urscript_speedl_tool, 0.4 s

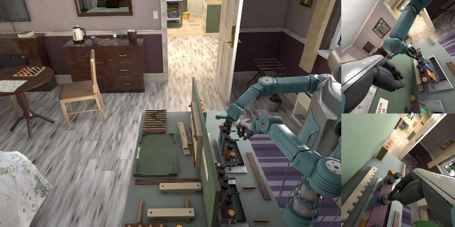R 335 851 1149, 0 100 0, 24 0 97, 0, tips 15 43 122, 21 54 124, 4 55 124. L 342 710 897, -8 98 18, 40 20 -89, 5, tips 15 -37 125, 21 -57 126, 4 -57 125. Base. Camera 1050, -1 54 84, 100 2 0

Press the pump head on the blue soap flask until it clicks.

speedl(in_tool([0.003, 0.008, -0.013, 0.00, 0.00, 0.00]), a=5) # right
rq_move(255) # right
set_thumb([-0.001, -0.001, -0.001]) # right
set_index([0.000, 0.004, 0.001]) # right
set_middle([0.000, 0.005, 0.002]) # right
speedl(in_tool([0.000, 0.000, 0.000, 0.00, 0.00, 0.00]), a=5) # left
rq_move(244) # left
set_thumb([0.000, 0.000, 0.000]) # left
set_index([0.000, 0.000, 0.000]) # left
set_middle([0.000, 0.000, 0.000]) # left
set_base([0.000, 0.000, 0.000])
